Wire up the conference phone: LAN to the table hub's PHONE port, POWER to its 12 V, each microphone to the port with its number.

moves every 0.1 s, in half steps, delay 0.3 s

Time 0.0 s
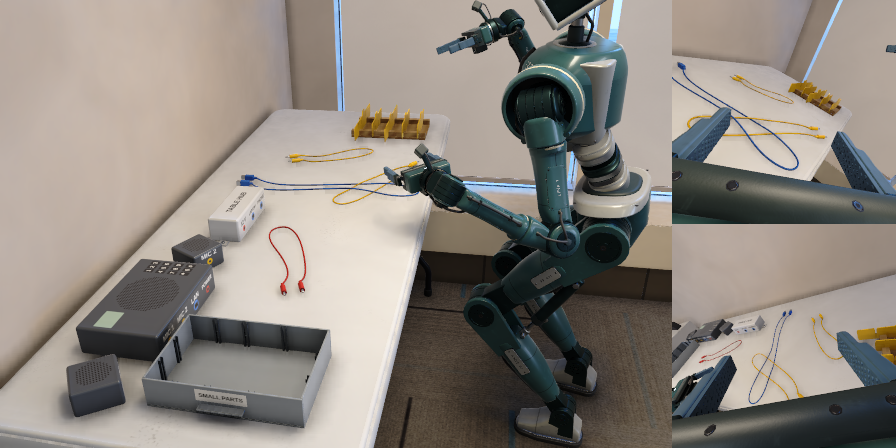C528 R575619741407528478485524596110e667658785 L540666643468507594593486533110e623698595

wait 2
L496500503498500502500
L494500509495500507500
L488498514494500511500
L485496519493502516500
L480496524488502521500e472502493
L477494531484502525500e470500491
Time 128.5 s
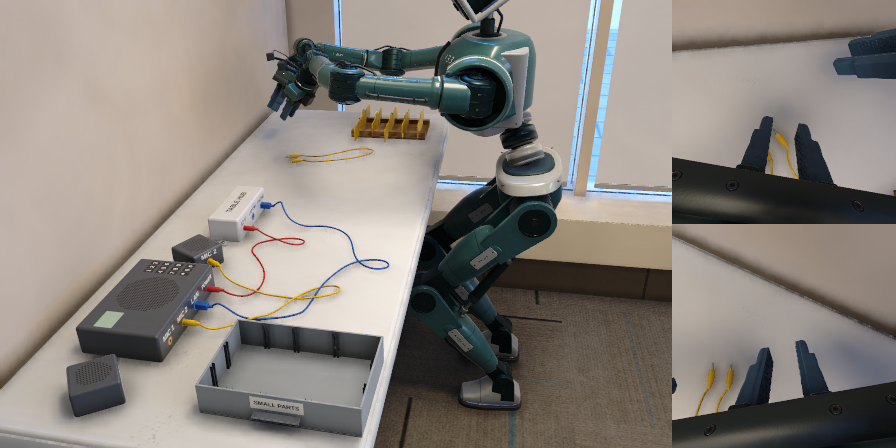C528 R442665771447580473455500589026e543641797 L457666742453582532558501582025e502616651

hold
hold
hold
hold
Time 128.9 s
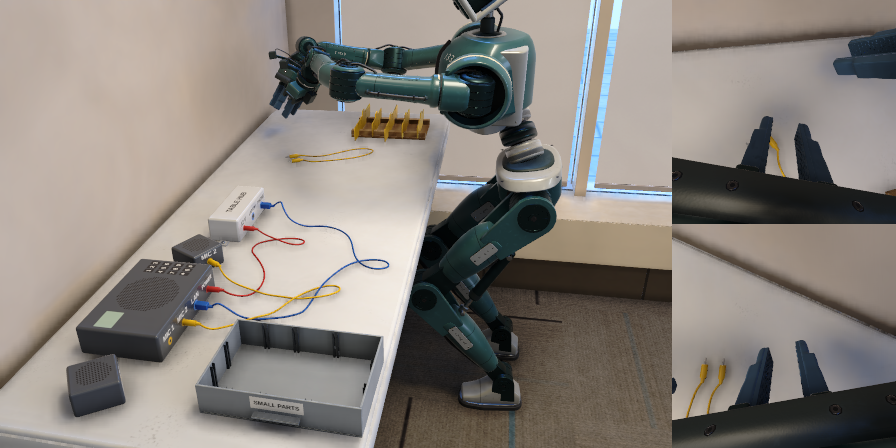C528 R444665774447580473456500590026e544641801 L458666746453582532558501581025e503616655

L508516497500484500505
L515530493500468500500
L519536492500464500500
L519536492500464500500
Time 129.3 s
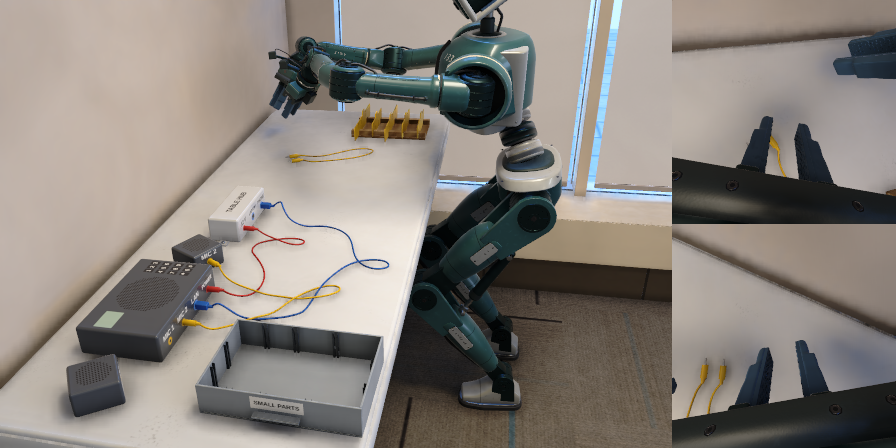C528 R443665774447580474456500590026e544641801 L458666745453582532557501582025e503616655

L521536492500464500500
L521536492500464500500
L521536490500464500500
L519534490500462500500
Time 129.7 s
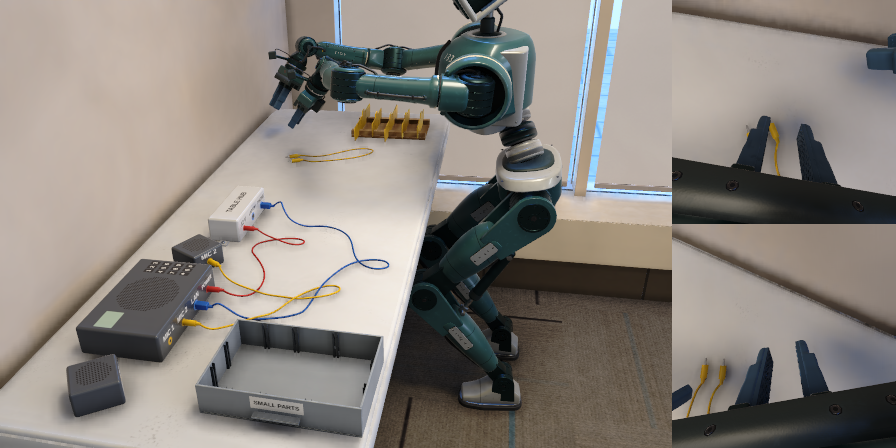C528 R443665774447580474456500590026e544641801 L463675743445582516529501596030e504619661

L519534492500462500500
L519534492500464500500
L517528491500464500500
L513522492498466500500
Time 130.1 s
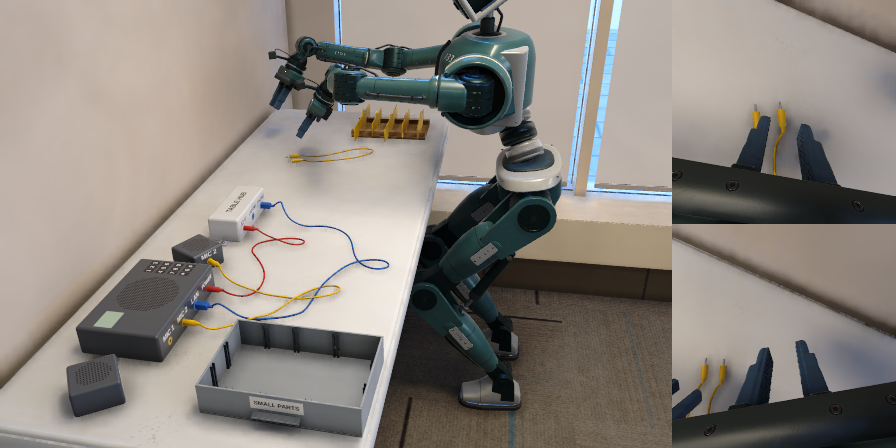C528 R443665774447580474456500590026e544641801 L466681742442582502505501600030e505622665

L508514497498480500500
L502504500500494500500
hold
hold
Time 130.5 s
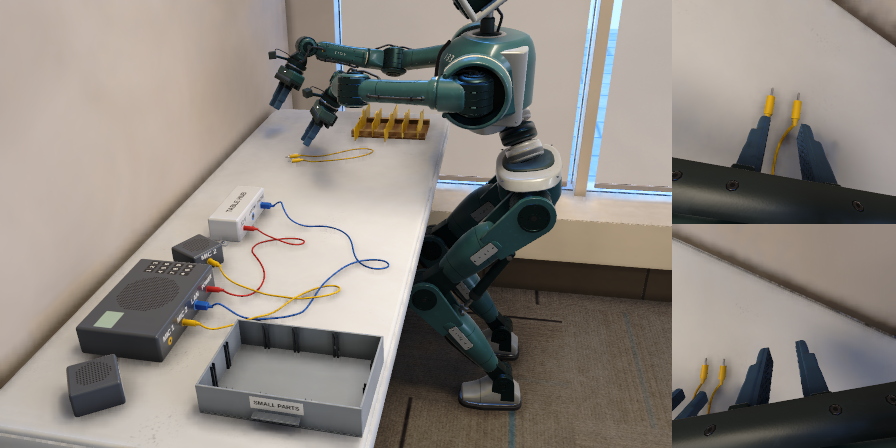C528 R443665774447580474456500590026e544641801 L470687740443581487479501598030e508626674

hold
hold
hold
L500498498
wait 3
